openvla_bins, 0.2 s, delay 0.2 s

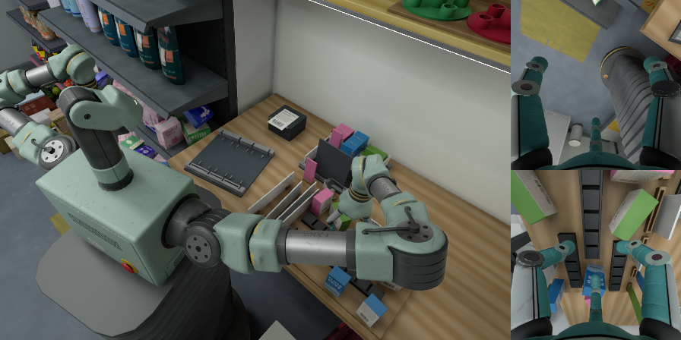R 270 161 945, -1 66 75, 97 -19 18, 70, tips 0 -43 146, 37 21 146, -37 21 146. L -508 -151 1089, -1 66 75, 97 -17 15, 142, tips 0 82 147, 71 -41 147, -71 -41 147. Base. Camera 929, 1 -66 -75

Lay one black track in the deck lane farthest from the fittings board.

124 139 147 127 113 109 126 128 128 128 128 128 128 128 128 128 128 128 128 128 128 128 255 128 128 128 128 128 128 128 128 128 128 128 128
